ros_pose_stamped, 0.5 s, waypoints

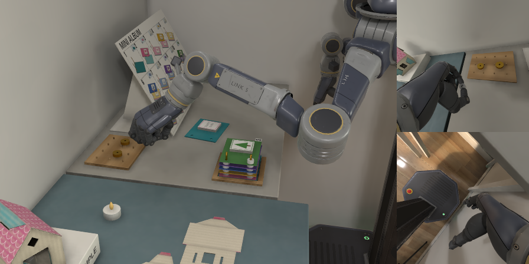R 102 -169 761, -65 4 -76, 76 7 -64, 96, tips 15 -12 123, 21 106 124, 4 106 125, -13 107 122, -28 104 102. L 587 337 871, 11 -17 -98, -85 -53 0, 3, tips 18 -33 106, 18 -59 108, 7 -44 66, -10 -42 59, -22 -41 53. Base. Camera 273 1249 1401, 19 -87 -46, -98 -21 0
right_pose: {position: {x: 0.1023, y: -0.1686, z: 0.7615}, orientation: {x: -0.644, y: -0.682, z: 0.220, w: 0.267}}
right_gripper: {position: 0.0960}
right_thumb: {thumb_x: 0.0149, thumb_y: -0.0120, thumb_z: 0.1231}
right_index: {index_x: 0.0211, index_y: 0.1057, index_z: 0.1242}
right_middle: {middle_x: 0.0039, middle_y: 0.1063, middle_z: 0.1253}
right_ring: {ring_x: -0.0125, ring_y: 0.1067, ring_z: 0.1216}
right_little: {little_x: -0.0282, little_y: 0.1044, little_z: 0.1022}
left_pose: {position: {x: 0.5873, y: 0.3374, z: 0.8708}, orientation: {x: 0.869, y: -0.483, z: 0.091, w: 0.050}}
left_gripper: {position: 0.0034}
left_thumb: {thumb_x: 0.0179, thumb_y: -0.0331, thumb_z: 0.1060}
left_index: {index_x: 0.0185, index_y: -0.0590, index_z: 0.1082}
left_middle: {middle_x: 0.0066, middle_y: -0.0440, middle_z: 0.0656}
left_ring: {ring_x: -0.0098, ring_y: -0.0417, ring_z: 0.0586}
left_little: {little_x: -0.0219, little_y: -0.0406, little_z: 0.0533}
base: {forward: 0.0000, left: 0.0000, turn_left: 0.000}

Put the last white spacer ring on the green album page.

right_pose: {position: {x: 0.1024, y: -0.1687, z: 0.7616}, orientation: {x: -0.644, y: -0.683, z: 0.219, w: 0.267}}
left_pose: {position: {x: 0.4950, y: 0.3352, z: 0.8787}, orientation: {x: 0.696, y: -0.711, z: 0.072, w: 0.074}}
left_gripper: {position: 0.0000}
left_thumb: {thumb_x: 0.0173, thumb_y: -0.0342, thumb_z: 0.1050}
left_index: {index_x: 0.0192, index_y: -0.0544, index_z: 0.1061}
left_middle: {middle_x: 0.0066, middle_y: -0.0440, middle_z: 0.0658}
left_ring: {ring_x: -0.0097, ring_y: -0.0418, ring_z: 0.0582}
left_little: {little_x: -0.0216, little_y: -0.0406, little_z: 0.0530}
